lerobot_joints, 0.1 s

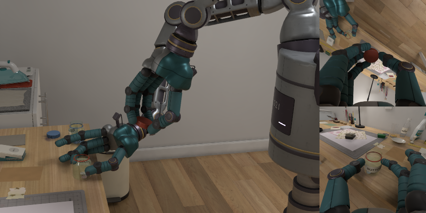R joints 34 88 18 85 122 48 -119, 879 -56 46, 83 51 -23, 54 -84 9, 57, tips 0 -43 231, 37 124 232, 0 42 234, -37 124 232. L joints -15 35 -18 120 149 -6 151, 701 159 284, 36 -10 -93, -48 83 -28, 48, tips 0 34 231, 37 -18 230, 0 -43 236, -37 -20 231. Torso joints 217. Camera 968 1413 796, -22 -91 -34, -97 23 2
{"right_j1.pos": 34.2, "right_j2.pos": 88.1, "right_j3.pos": 18.2, "right_j4.pos": 85.3, "right_j5.pos": 122.2, "right_j6.pos": 48.1, "right_j7.pos": -118.8, "right_grip.pos": 28, "right_thumb_x.pos": 0.0, "right_thumb_y.pos": -42.7, "right_thumb_z.pos": 231.3, "right_index_x.pos": 36.8, "right_index_y.pos": 124.0, "right_index_z.pos": 232.1, "right_middle_x.pos": 0.0, "right_middle_y.pos": 42.1, "right_middle_z.pos": 234.4, "right_ring_x.pos": -36.8, "right_ring_y.pos": 124.0, "right_ring_z.pos": 232.1, "left_j1.pos": -15.3, "left_j2.pos": 35.1, "left_j3.pos": -18.3, "left_j4.pos": 119.5, "left_j5.pos": 149.0, "left_j6.pos": -6.1, "left_j7.pos": 150.8, "left_grip.pos": 24, "left_thumb_x.pos": 0.0, "left_thumb_y.pos": 33.5, "left_thumb_z.pos": 231.1, "left_index_x.pos": 36.8, "left_index_y.pos": -18.4, "left_index_z.pos": 230.5, "left_middle_x.pos": 0.0, "left_middle_y.pos": -42.6, "left_middle_z.pos": 235.9, "left_ring_x.pos": -36.8, "left_ring_y.pos": -19.8, "left_ring_z.pos": 231.1, "t1.pos": 216.9}

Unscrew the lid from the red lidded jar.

{"right_j1.pos": 34.2, "right_j2.pos": 88.1, "right_j3.pos": 18.2, "right_j4.pos": 85.3, "right_j5.pos": 122.2, "right_j6.pos": 48.1, "right_j7.pos": -118.8, "right_grip.pos": 19, "right_thumb_x.pos": 0.0, "right_thumb_y.pos": -39.8, "right_thumb_z.pos": 230.3, "right_index_x.pos": 36.9, "right_index_y.pos": 124.6, "right_index_z.pos": 232.2, "right_middle_x.pos": 0.0, "right_middle_y.pos": 36.7, "right_middle_z.pos": 232.9, "right_ring_x.pos": -36.9, "right_ring_y.pos": 124.6, "right_ring_z.pos": 232.2, "left_j1.pos": -15.4, "left_j2.pos": 35.1, "left_j3.pos": -18.4, "left_j4.pos": 119.6, "left_j5.pos": 149.0, "left_j6.pos": -6.0, "left_j7.pos": 150.8, "left_grip.pos": 16, "left_thumb_x.pos": 0.0, "left_thumb_y.pos": 13.4, "left_thumb_z.pos": 224.1, "left_index_x.pos": 36.9, "left_index_y.pos": -17.5, "left_index_z.pos": 230.1, "left_middle_x.pos": 0.0, "left_middle_y.pos": -11.7, "left_middle_z.pos": 226.1, "left_ring_x.pos": -36.9, "left_ring_y.pos": -17.2, "left_ring_z.pos": 230.5, "t1.pos": 216.9}
